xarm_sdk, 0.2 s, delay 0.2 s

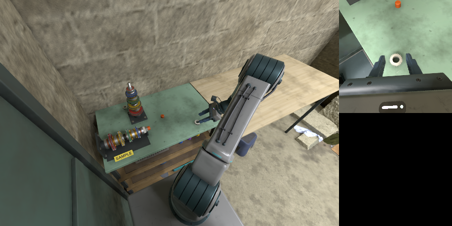R 419 -296 57, 37 60 -71, 85 -53 0, 49. Camera -6 116 746, 60 -27 -75, -42 -91 0
arm.set_servo_cartesian([419.1, -296.5, 56.8, -179.9, -45.1, 58.0])
arm.set_gripper_position(377)

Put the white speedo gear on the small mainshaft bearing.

arm.set_servo_cartesian([421.1, -291.6, 47.8, -179.9, -44.8, 57.9])
